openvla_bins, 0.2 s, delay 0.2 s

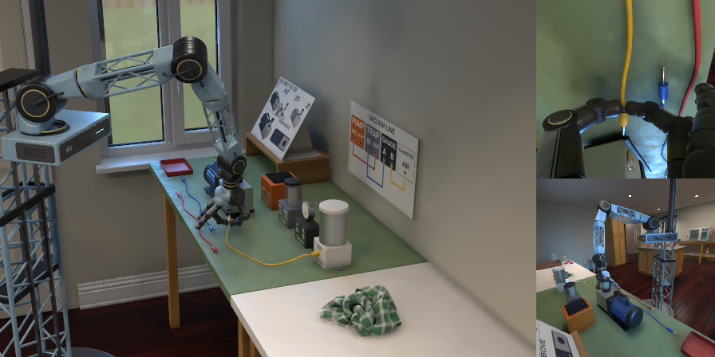R -150 172 2907, -7 84 54, -100 -7 -2, 2, tips 0 -16 158, 30 110 168, 0 9 159, -30 108 170. Base. Camera 1218, 0 -93 -36

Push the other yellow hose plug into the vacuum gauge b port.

128 127 127 128 128 128 0 128 128 128 128 126 129 128 128 128 128 128 128 128 128 128
